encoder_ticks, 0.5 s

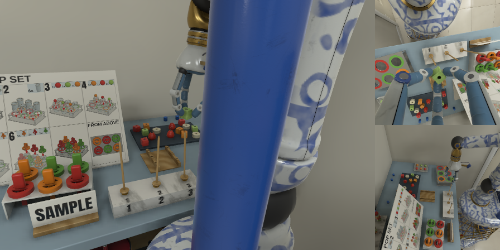R joints -5 -11 -12 117 7 79 -59, 333 -5 232, -6 17 -98, 64 76 9, 25, tips 0 -20 146, 19 10 146, -17 10 146. Torso joints 474. Base. Camera -178 248 438, 82 -41 -40, -43 -90 5
1994,1919,1910,3375,2131,2952,1376,25,0,-20,146,19,10,146,-17,10,146,474,0,0,2048

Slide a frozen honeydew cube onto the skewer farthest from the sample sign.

1995,1926,1908,3431,2134,2890,1366,10,0,-18,145,16,9,145,-14,7,144,474,0,0,2048
